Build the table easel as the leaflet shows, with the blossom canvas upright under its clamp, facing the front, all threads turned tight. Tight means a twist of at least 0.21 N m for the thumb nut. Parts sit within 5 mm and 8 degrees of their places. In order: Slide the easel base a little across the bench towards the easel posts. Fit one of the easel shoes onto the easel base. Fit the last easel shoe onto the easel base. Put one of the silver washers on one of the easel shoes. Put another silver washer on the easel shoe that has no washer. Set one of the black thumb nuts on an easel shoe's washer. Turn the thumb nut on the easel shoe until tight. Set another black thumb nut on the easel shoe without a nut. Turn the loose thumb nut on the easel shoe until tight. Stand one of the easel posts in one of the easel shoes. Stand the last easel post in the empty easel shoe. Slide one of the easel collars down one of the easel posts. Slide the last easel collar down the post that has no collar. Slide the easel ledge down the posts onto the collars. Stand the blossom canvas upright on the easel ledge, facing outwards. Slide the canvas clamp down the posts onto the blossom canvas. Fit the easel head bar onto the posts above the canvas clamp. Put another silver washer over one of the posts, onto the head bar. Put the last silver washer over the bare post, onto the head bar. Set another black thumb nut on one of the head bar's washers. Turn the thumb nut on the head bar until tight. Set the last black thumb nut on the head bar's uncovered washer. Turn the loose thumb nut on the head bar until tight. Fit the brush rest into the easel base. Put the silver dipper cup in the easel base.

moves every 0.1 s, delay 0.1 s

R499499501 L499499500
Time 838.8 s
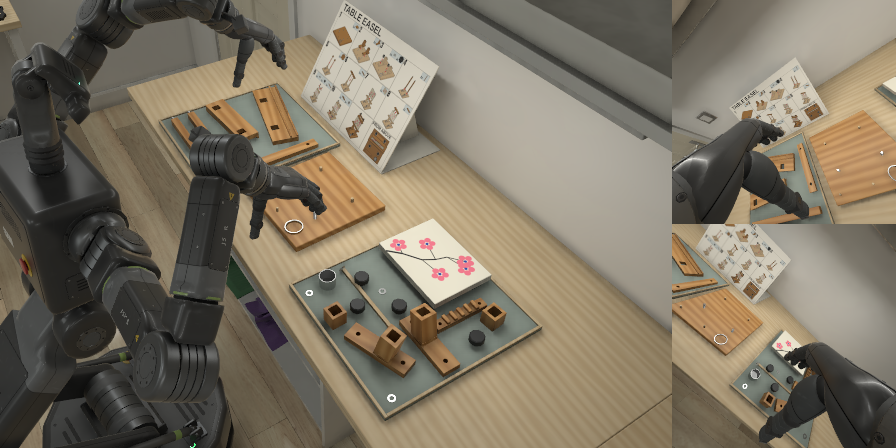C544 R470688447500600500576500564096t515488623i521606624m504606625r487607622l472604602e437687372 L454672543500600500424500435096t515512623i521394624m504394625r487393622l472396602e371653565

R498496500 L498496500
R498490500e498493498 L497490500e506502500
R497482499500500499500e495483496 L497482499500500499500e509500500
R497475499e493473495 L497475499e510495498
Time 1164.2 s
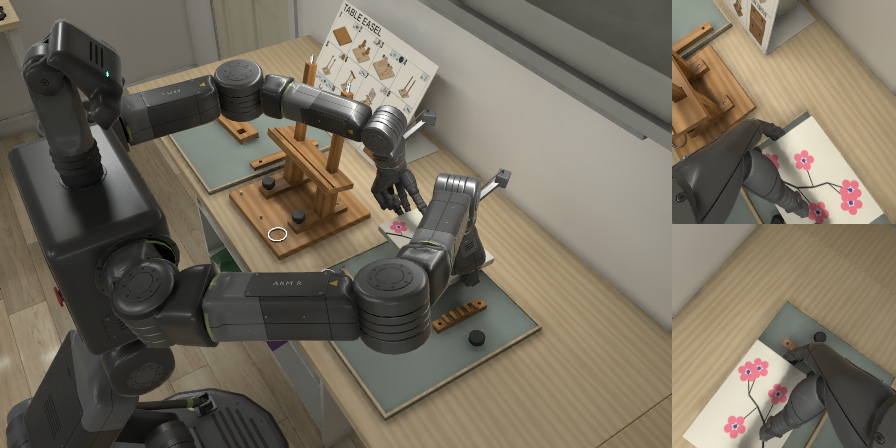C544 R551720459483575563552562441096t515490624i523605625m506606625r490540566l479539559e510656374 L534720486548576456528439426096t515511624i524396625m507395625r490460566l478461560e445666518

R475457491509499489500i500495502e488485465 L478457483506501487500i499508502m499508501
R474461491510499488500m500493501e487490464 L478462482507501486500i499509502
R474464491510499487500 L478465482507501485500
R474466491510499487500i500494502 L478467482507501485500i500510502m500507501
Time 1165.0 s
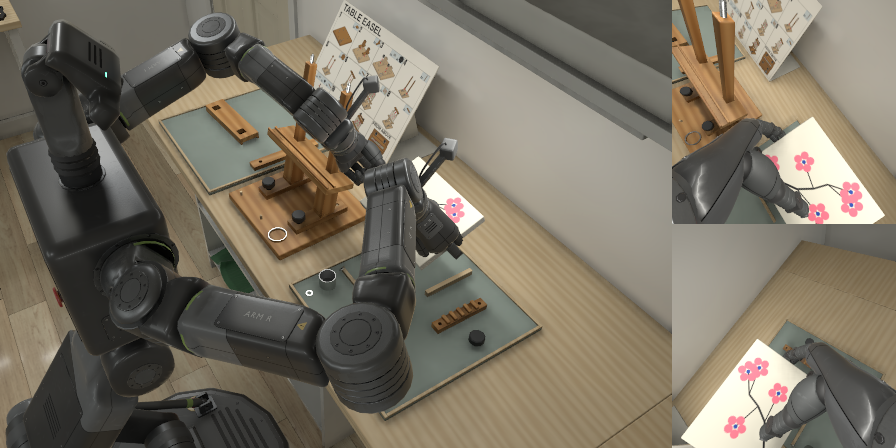C544 R536692450505564577570553451096t515490624i524606624m506606625r490540566l479539559e500649349 L519691477570564469511448415096t515511624i523398625m506397626r490460566l478461560e436647527

Ri500492503 L495489493
Lm500505500
Ri500491503m500490501
Li500512502
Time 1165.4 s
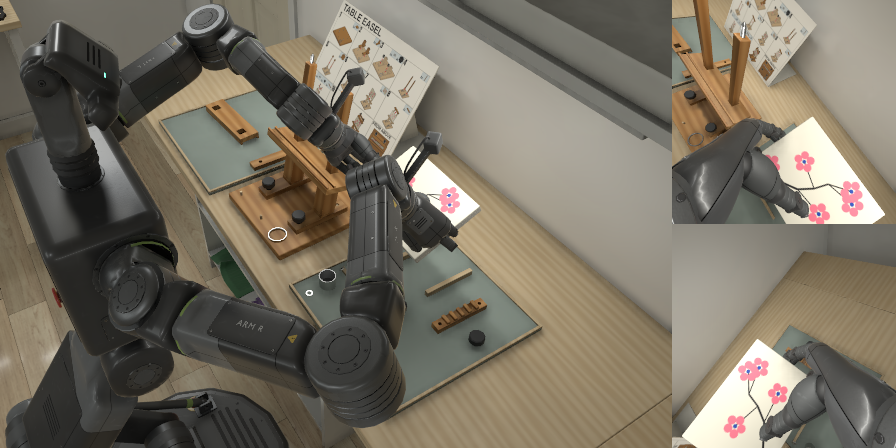C544 R533687448508562578572551453096t515490624i524606624m506606625r490540566l479539559e498649346 L517686476573562471508450414096t515511624i523398625m506397626r490460566l478461560e435644527

Lm500504501
R495497504i500491503
Rm500490502 B497503498
B491510495
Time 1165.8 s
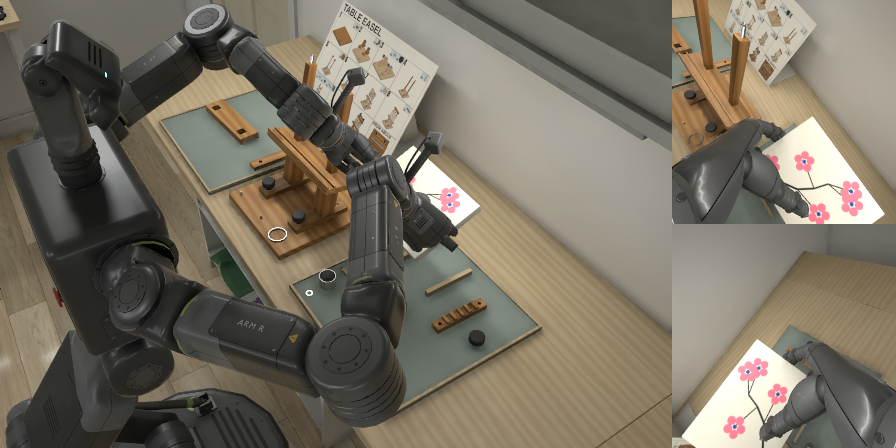C544 R533687448508562578572551453096t515490624i524605625m506605625r490540566l479539559e498649346 L517686476573562471508450414096t515511624i524398625m506396625r490460566l478461560e435644527

Li499513503m500504501 B483517492
B477524489
B471531485
B466538482
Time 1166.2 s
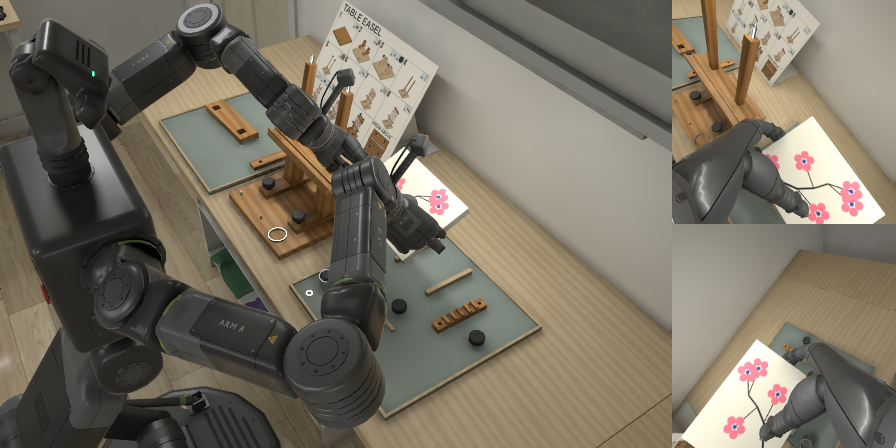C544 R526687447509562578571551452096t515490624i524604625m506605625r490540566l479539559e488648346 L510686475572562470507450414096t515511624i524397625m506396625r490460566l478461560e428643529

B461542480
Ri499491503 B457546478
B454549476
Rm499490501 L500499494 B452553475
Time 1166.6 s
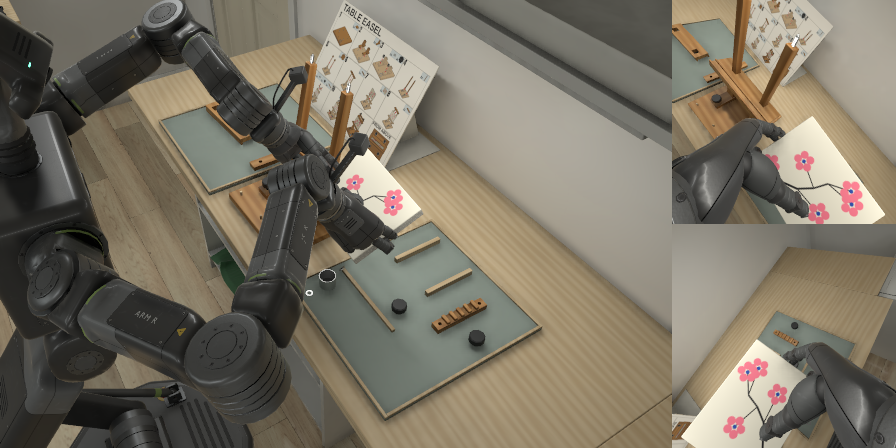C544 R504686447514562578569551448096t515490624i524604625m506605625r490540566l479539559e461648347 L490686476570562466502450413096t515511624i524397625m506396625r490460566l478461560e412643533

B451554475
B451554475
Ri500493502m500491501 B452552475
B453551475
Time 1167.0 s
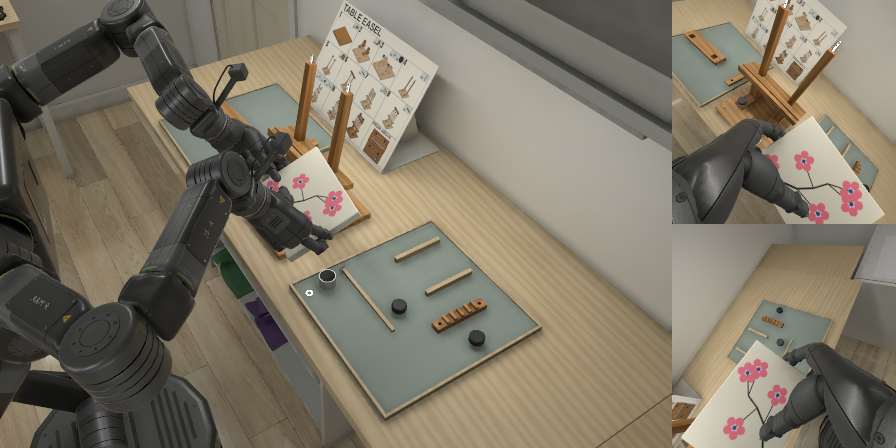C544 R476686448519562576565551443096t515490624i523603625m506603625r490540566l479539559e427648352 L464686478568562461496450413096t515511624i524397625m506396625r490460566l478461560e391643540

Rm501492501 B456548477
B460544479
Ri501494502 B464539482
B468533484
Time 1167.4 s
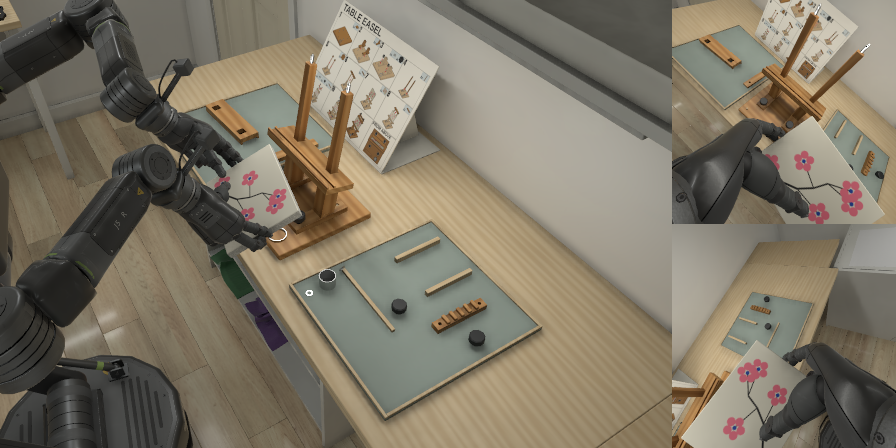C544 R451686450525561575561551439096t515490624i523603625m506603625r490540566l479539559e395649357 L440686481565562456490450414096t515511624i524397625m506396625r490460566l478461560e372643548

Rm500493501 B474527487
Ri500494502 Lm500504500 B481520490
B488513494
B495506497
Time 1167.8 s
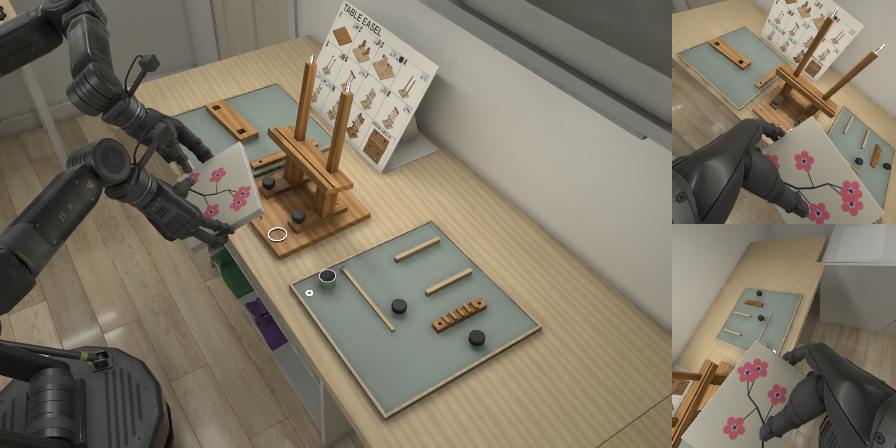C544 R435686452528561574558550436096t515490624i524604625m507604625r490540566l479539559e376649362 L426686483563562454486450414096t515511624i524397625m506396625r490460566l478461560e361644553

hold
hold
hold
Rm500492500
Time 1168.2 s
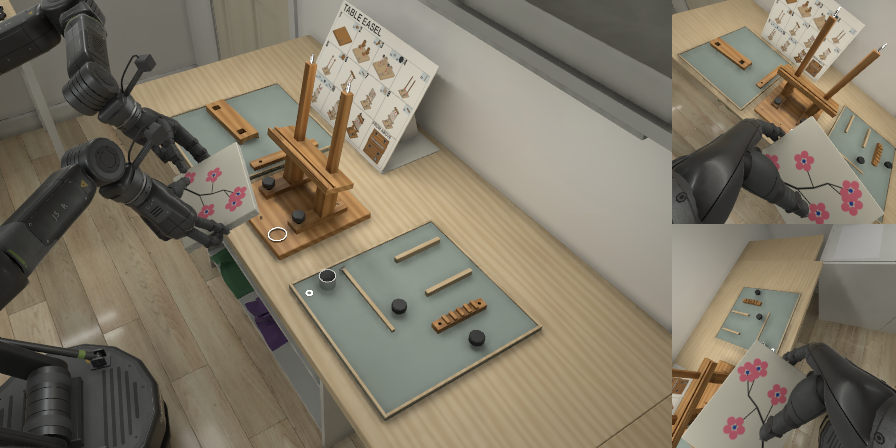C544 R435687452528562574558551436096t515490624i524604625m506604625r490540566l479539559e374649363 L426686484563562453486450415096t515511624i524397625m506396625r490460566l478461560e360644554

Lm500504501
Ri499494501
Rm500493501
hold
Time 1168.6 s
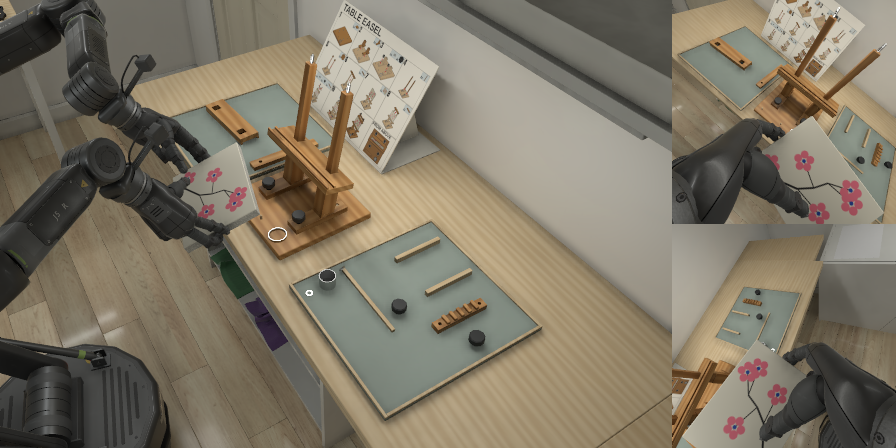C544 R434686453528562574558551436096t515490624i524604625m507604625r490540566l479539559e374649363 L425686484563562453486450415096t515511624i524397625m506396625r490460566l478461560e360643554

hold
Rm500493501
hold
R498498509502498498500i500495501 L500499499499501497500m501504502
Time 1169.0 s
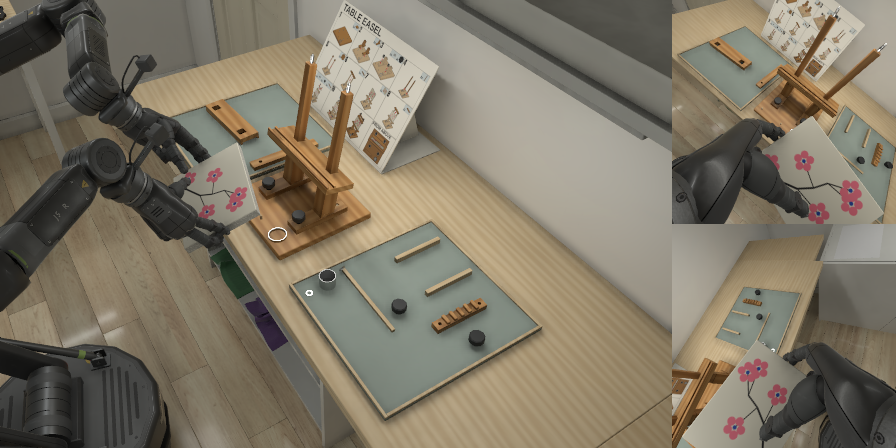C544 R435686452528561574558551436096t515490624i523603625m506604625r490540566l479539559e374649363 L426686484563562453486450415096t515511624i524397625m506395625r490460566l478461560e360644554

R503499516503497495500 L504499505501500494500
R508499525505496492500m500493502 L507499513502499491500
R512499533506494489500i500496501 L510499521504499488500m500505501
R514499536507493486500i501497500 L510499524504498486500
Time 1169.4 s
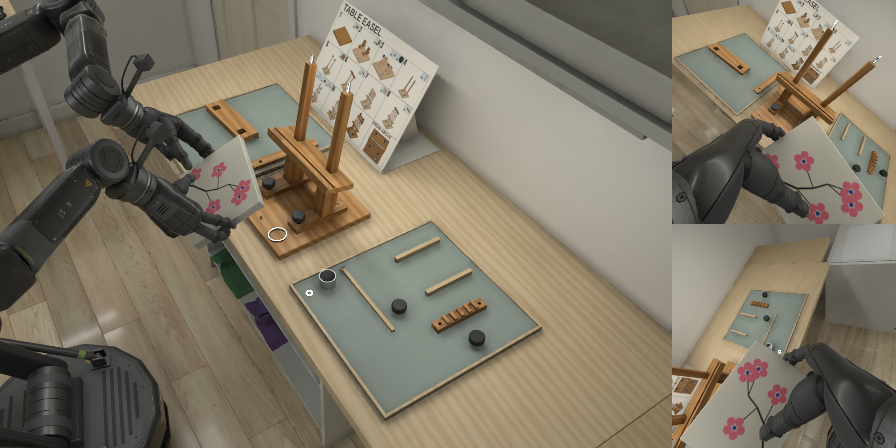C544 R438687457531557576562548438096t515490624i523603625m506604625r490540566l479539559e376649364 L428686488568559457485454413096t515511624i524397625m507395626r490460566l478461560e359643555

R513500536508493485500m500493501 L510499524505498485500m500505500
R512500533508494485500i501498500 L509499521505497485500
R511499532508494485500i500499500 L509500519506497485500m500505500
R511500531508493485500 L509501518506497485500
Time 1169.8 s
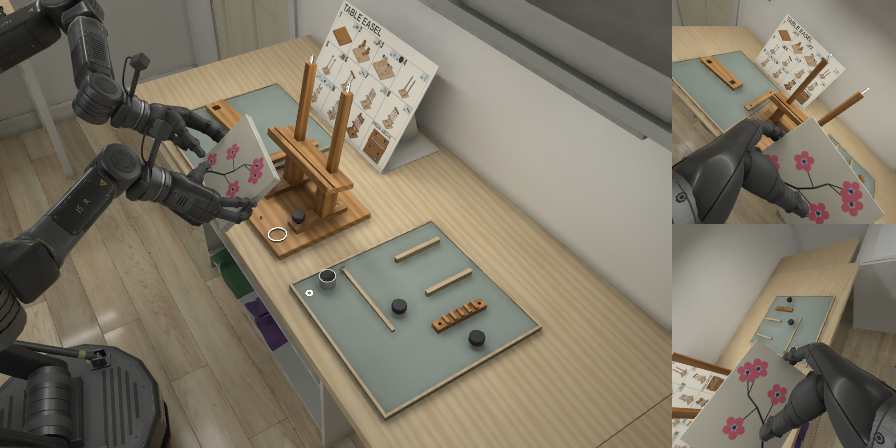C544 R444687468535545582574540446096t515490624i524604625m506604626r490540566l479539559e381651369 L432686498580548465482464408096t515511624i524398625m507396625r490460566l478461560e357644560

R512501531508493485500i501500500e515524514 L509502519505498485500
R512501531508493485500m500493500e515530513 L510503519505498485500
R512501532508493485500i501500499e515535515 L510504519505497485500e501505502
R513501532508493485500e514536517 L511504520506497484500m500503500e503510501
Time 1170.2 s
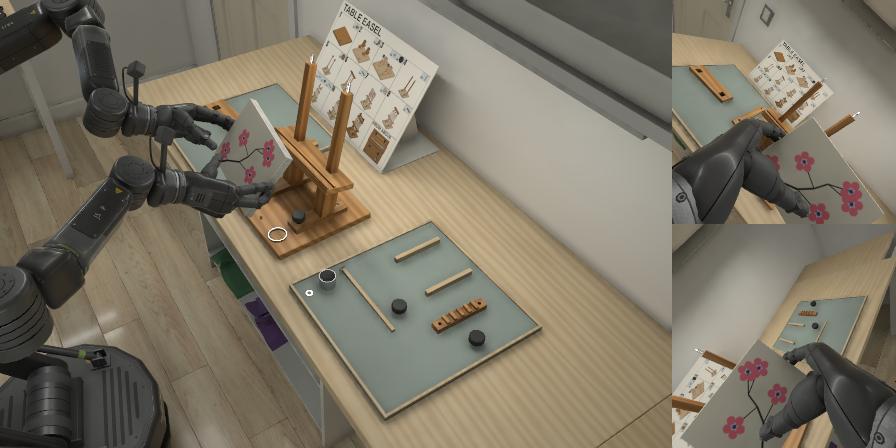C544 R450687478537531587584529454096t515490624i524605624m506605625r490540566l479539559e386659374 L437686507590535473481475405096t515511624i524398625m507397625r490460566l478461560e357646562

R514502532507493485500e513539519 L513504520506497485500
R516502534507493485500e512545523 L515505522506498485500m500502501
R519503538507493485500e511549528 L518506525506498485500
R522504541508493485500m500491502e509553535 L521507529506498485500e503513499
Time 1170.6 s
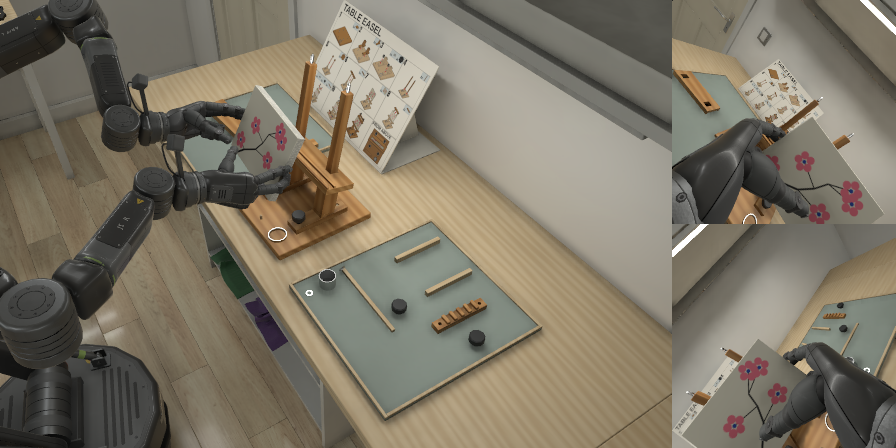C544 R458688488536517592591516461096t515490624i524606624m506606625r490540566l479539559e391673380 L442687516596519481483487402096t515511624i524398625m506397625r490460566l478461560e358649563

R525506543507494485500i501500500e507556542 L525510531506497486500e506502491
R527508544506494487500e503558549 L528511532505498487500e508492480
R529510542505495489500m500490501e499556555 L531512531505499489500m500502500e510491474
R526511537504496492500e496546554 L530511527503500493500e510497477
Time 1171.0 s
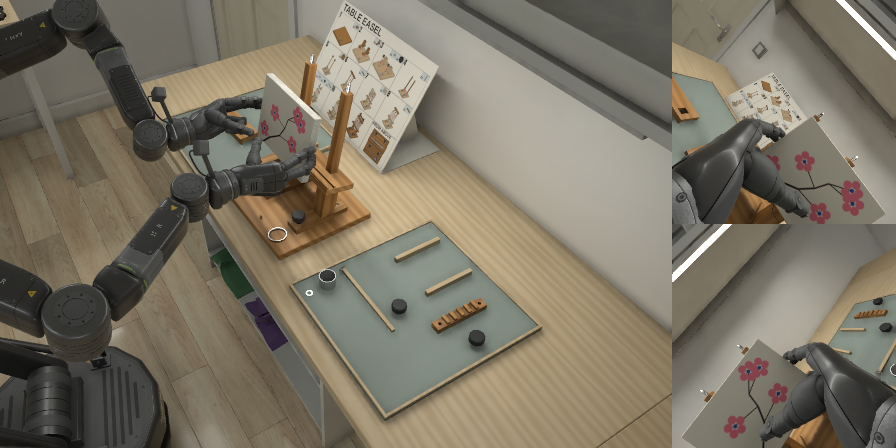C544 R469691502533505594594502467096t515490624i524606624m506606625r490540566l479539559e394692394 L452691529599502487487496401096t515511624i524398625m506396626r490460566l478461560e360651560

R521511530e495532548 L526510521m499501500e508504483
R513508522m500489502e496518535 L518507513501501499500e505505490
R504503514 L509503504
R498500508501498500500 Lm500501500
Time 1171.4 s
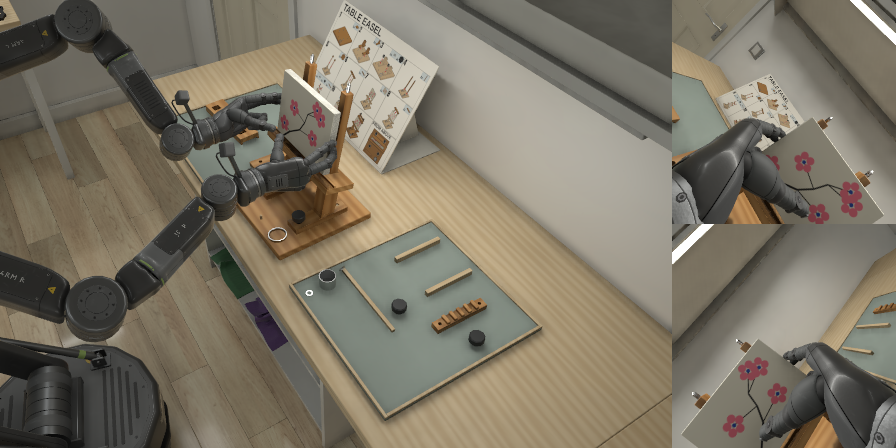C544 R478695510532501595595498468096t515490624i524606624m506605625r490540566l479539559e393705411 L461695538599498489489500401096t515511624i523398626m506396625r490460566l478461560e362651554

Ri500500499
Rm500489501
hold
Rm500489501 L501499497
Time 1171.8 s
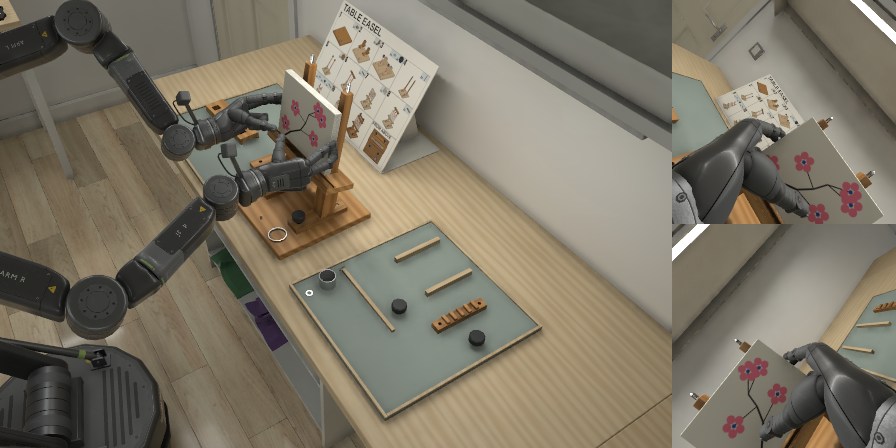C544 R479695511532500595595499468096t515490624i524605624m506605625r490540566l479539559e392706412 L461695538599498489489500401096t515511624i523398625m506396625r490460566l478461560e363651553

R498498508499498500500 L504501499499502501500
R502499510498498500500 L507503501498502501500m501500501
R503500511498498500500e503497513 L508505502497502501500
R502502511498498501500i501502499e501501513 L507505501
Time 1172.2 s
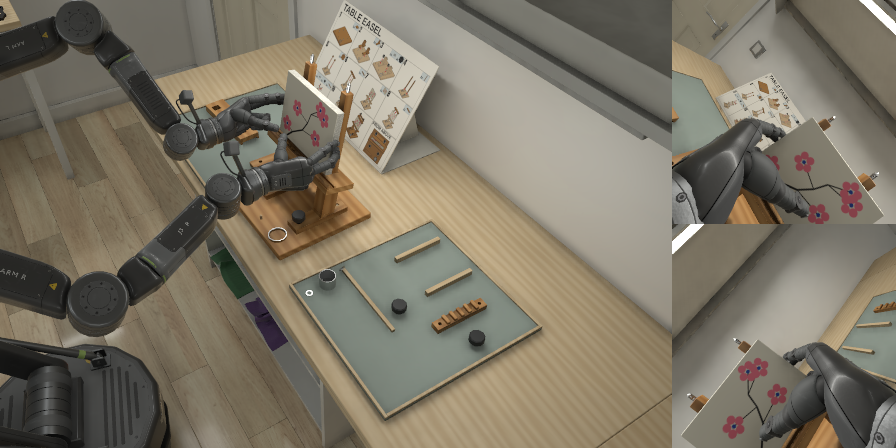C544 R480696512532502595595499468096t515490624i524605625m506604625r490540566l479539559e393705413 L462696539599498489489498401096t515511624i523398625m506396626r490460566l478461560e363652553

R499503509 L505505499499502501500
R497503507 L502505497m500501500
R495504505 L500505495
R494504504i501503498e495509506 L499505495
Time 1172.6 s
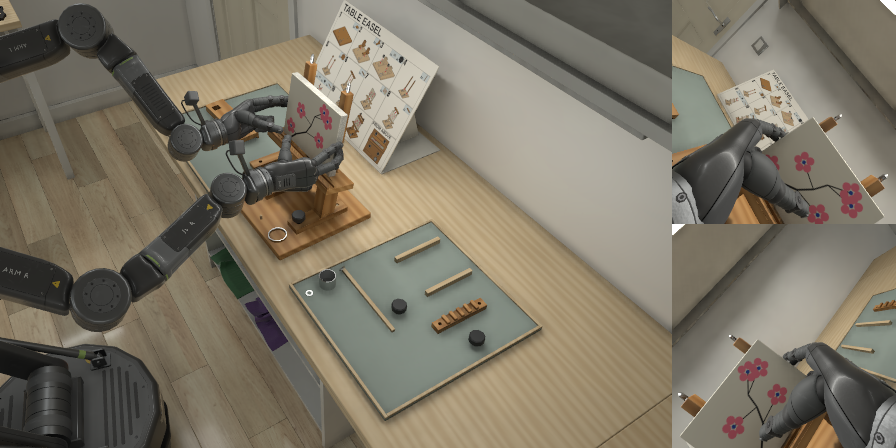C544 R481698513532504595595499468096t515490624i524605624m506604625r490540566l479539559e393706416 L464698540599499489489496401096t515511624i524398626m507395626r490460566l478461560e363654554

R494503505e496508506 L500504495
hold
hold
Lm499502499
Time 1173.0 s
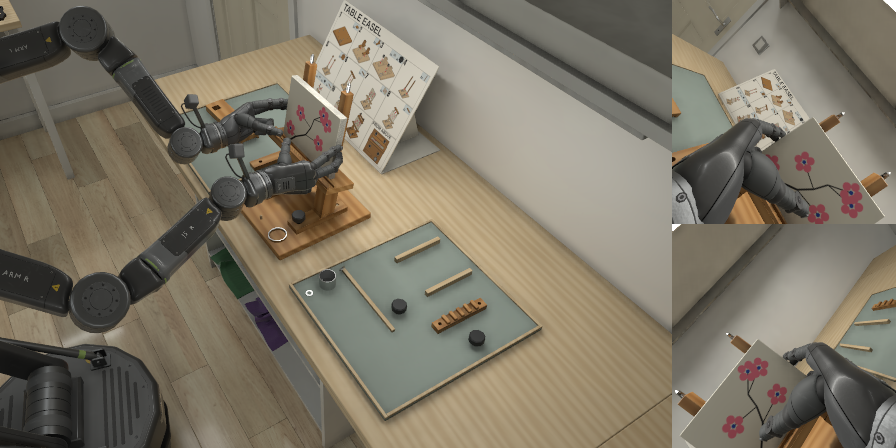C544 R481699513532504595595499468096t515490624i524606624m506604625r490540566l479539559e391709417 L464700540599499489489497401096t515511624i524398626m507395625r490460566l478461560e363655553

Ri500503498
R496498503 L499499497e500496497
R497498499 L495499500e499494499
R498497495 L492498502e497492503
R499497492i501504498e499501495 L490499505m500499501e497493505
R500497493i500501500m500494501 L492499505e497494504
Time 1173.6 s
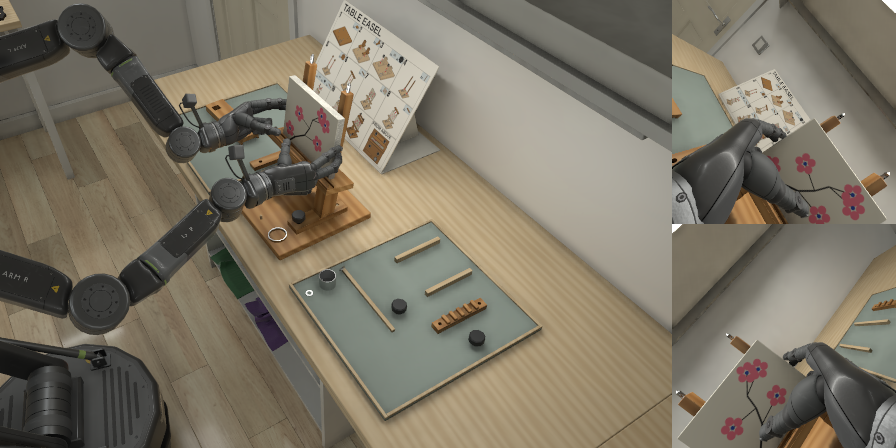C544 R481699511532504595595499468096t515490624i524605625m506601626r490540566l479539559e391708416 L462700540599499488488497401096t515511624i524402627m506397625r490460566l478461560e363654553

Ri500499500 L495499503i499505500
R500498498m500500501 Li499501500
Rm500502500 Li499499500
Rm500504500 Li500498500
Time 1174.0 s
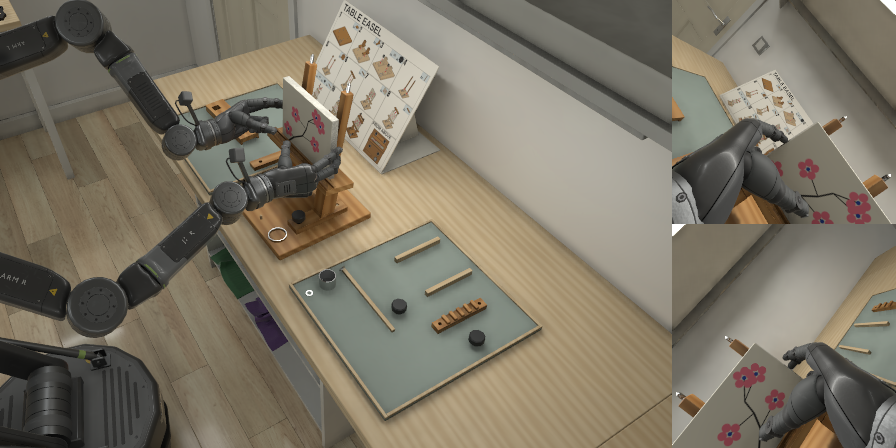C544 R481699510531503595595499469096t515490624i524604625m506597627r490540566l479539559e391709415 L461699541599499487487497401093t515511624i523409627m506396626r490460566l478461560e362652554

Rm500506499 Li501491498
Rm500506499 Li501489498
Li501490498
R499498499
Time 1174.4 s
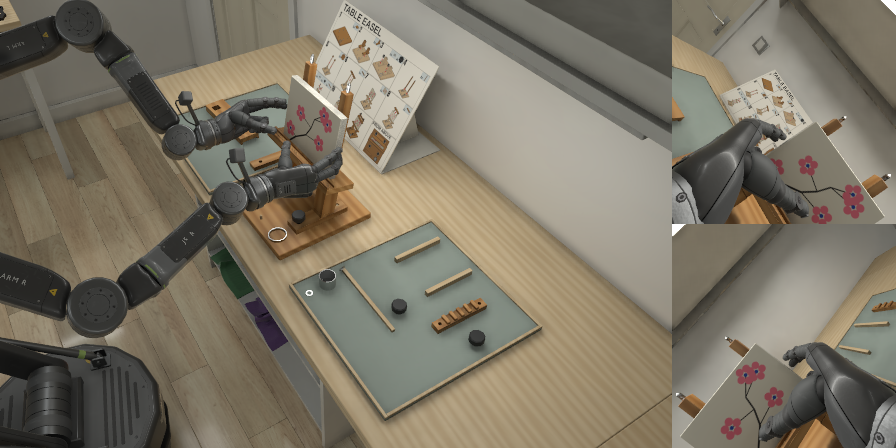C544 R481699509530503595595499470096t515490624i524604625m506603626r490540566l479539559e391709414 L461699541599499487487496401096t515511624i523401626m506396626r490460566l478461560e362652554

hold
hold
hold
L494499504
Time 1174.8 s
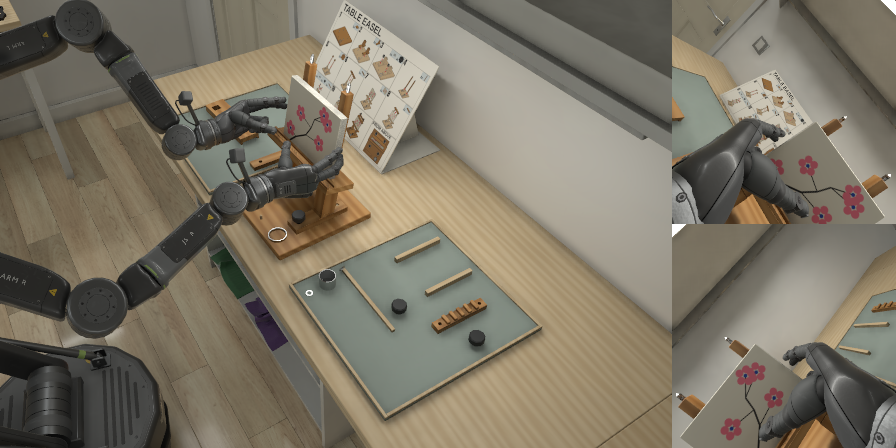C544 R481699509531503595595499469096t515490624i524604625m506604626r490540566l479539559e391709414 L461699541599499487487496401096t515511624i524397625m506396626r490460566l478461560e362652554

L490498507e497493503
L490498507
hold
L498499501
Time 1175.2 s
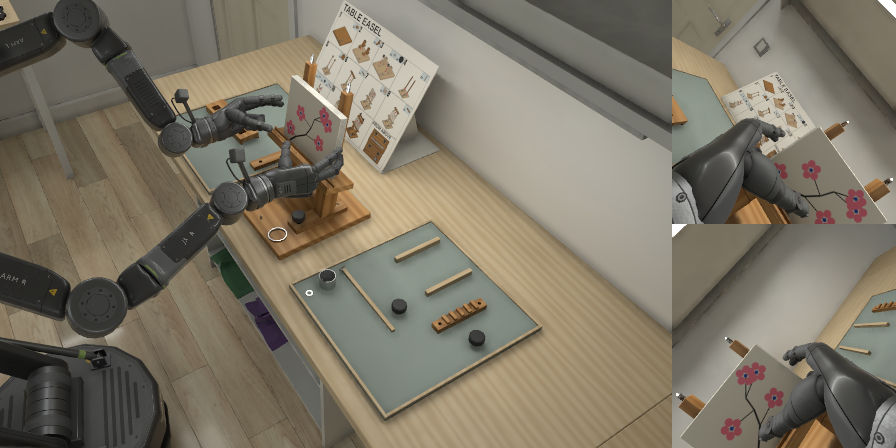C544 R481699509530503595595499470096t515490624i524604625m506604626r490540566l479539559e391709414 L458699543599499487487496401096t515511624i524397625m506396626r490460566l478461560e361650555

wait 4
L499499499
hold
hold
hold
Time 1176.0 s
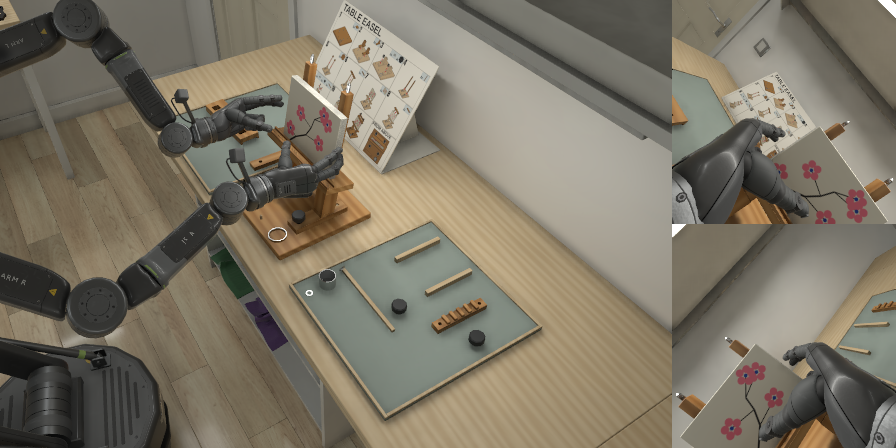C544 R481699509530503595595499470096t515490624i524604625m506604626r490540566l479539559e391709414 L458699543599499487487496401096t515511624i524397625m506396626r490460566l478461560e361650555

hold
Lr500500501
Li499498500m500499500r500502511l501501504
Lt500501500i498498499m499499500r498487541l501500525
Lt500502500i498498499m498498500r496456553l497476545
Lr498433538l493445540
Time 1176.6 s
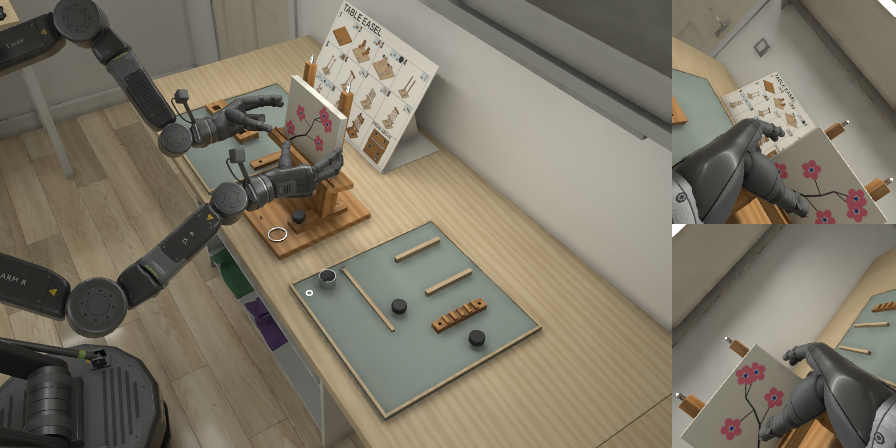C544 R481699509531503595595499469096t515490624i524604625m506604626r490540566l479539559e391709414 L458699543599499487487496401096t515511623i523396625m506395626r490462584l480464569e361650555

Lr500454514l493441517
Lr501478500
Lr500490499l500486494
Ll500493496
